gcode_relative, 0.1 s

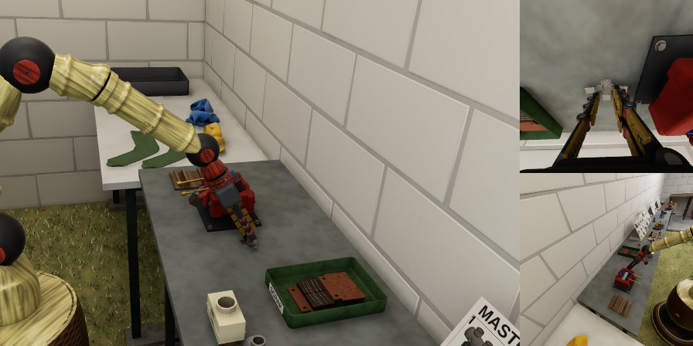R 426 -459 37, 30 -37 -88, 78 63 0, 28. Base. Camera -655 -839 757, 86 29 -43, 35 -93 7

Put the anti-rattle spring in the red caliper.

G91 G1 X-0.2 Y-1.0 Z0.5 A0.0 B0.0 C0.0 S0.0
